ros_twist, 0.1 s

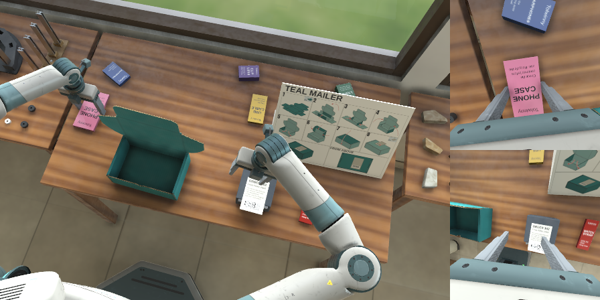R 566 -287 177, 1 21 -98, -2 -98 -21, 89. L 728 357 15, 0 0 -100, -2 -100 0, 84. Base. Camera 175 -322 1368, 36 10 -93, 25 -97 0

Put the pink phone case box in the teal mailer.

right_twist: {linear: {x: 0.004, y: 0.000, z: -0.002}, angular: {x: 0.00, y: 0.00, z: 0.00}}
right_gripper: {position: 0.089}
left_twist: {linear: {x: -0.069, y: -0.009, z: 0.194}, angular: {x: 0.00, y: 0.03, z: -0.35}}
left_gripper: {position: 0.074}
cmd_vel: {linear: {x: 0.000, y: 0.000}, angular: {z: 0.00}}
